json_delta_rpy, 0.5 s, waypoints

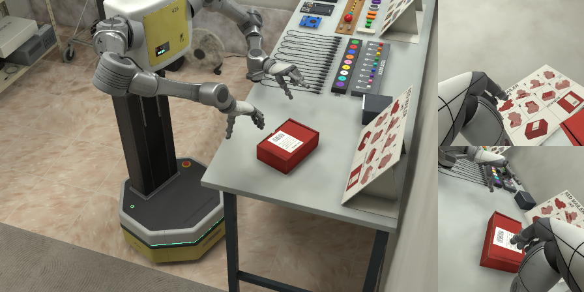R 550 -79 1019, 0 1 -100, 35 94 0, 104, tips 9 -10 133, 25 113 135, 7 113 135, -11 113 132. L 550 262 983, 76 -2 -65, -65 1 -76, 74, tips 9 10 133, 16 -113 134, 7 -47 80, -11 -43 72. Base. Camera 1483 -1186 2240, -51 54 -67, 75 66 -4

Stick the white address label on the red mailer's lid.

{"done": true}
